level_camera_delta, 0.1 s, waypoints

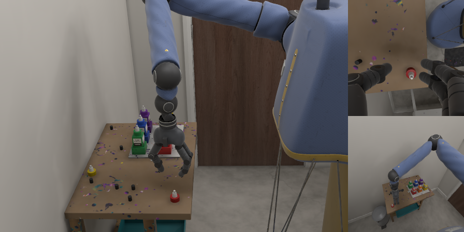R -61 847 1219, 0 100 0, 97 0 -26, 57, tips 0 -40 176, 15 39 178, -15 39 178. Base. Camera 946, -3 46 89, 100 6 0

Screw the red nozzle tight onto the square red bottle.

R505520450499464500499t500500500i500500500m500500500
